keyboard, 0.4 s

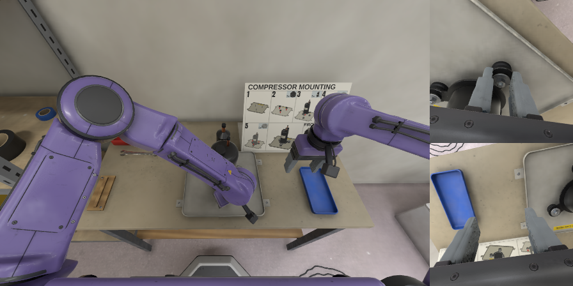R 252 455 267, 0 100 0, -100 0 -1, 66. L 36 624 237, -11 97 22, -89 0 -46, 26. Base. Head 0 52. Camera 667, 0 79 62, 100 0 0

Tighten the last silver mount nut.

L> f1 e1 x26
